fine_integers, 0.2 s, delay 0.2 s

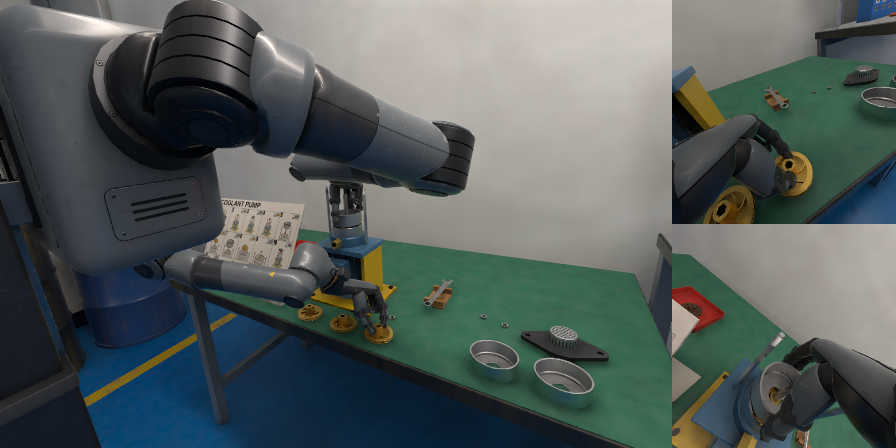R 576 17 243, 0 -1 -100, 100 7 0, 79, tips 16 -2 125, 28 94 125, 6 94 125, -14 42 57. L 444 -151 28, -4 -40 -92, -100 9 0, 6, tips 17 -31 123, 25 -61 125, 6 -45 63, -14 -43 56. Base. Camera -94 -499 456, 74 61 -27, 62 -78 -8
57633,1668,24295,21426,22916,-60,7882,1635,-158,12457,2784,9374,12543,560,9374,12486,-1351,4244,5690,44357,-15086,2762,18939,-20766,3960,555,1668,-3085,12330,2472,-6052,12467,560,-4526,6330,-1358,-4307,5630,0,0,0

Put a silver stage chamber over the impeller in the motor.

57225,1609,23979,21427,22918,-61,6396,1666,796,12585,2788,9001,12596,560,8770,12452,-1330,4169,5740,44372,-15096,2738,18937,-20768,3964,0,2007,-4271,12007,2375,-4782,11971,560,-4528,6321,-1342,-4263,5667,2,-1,4
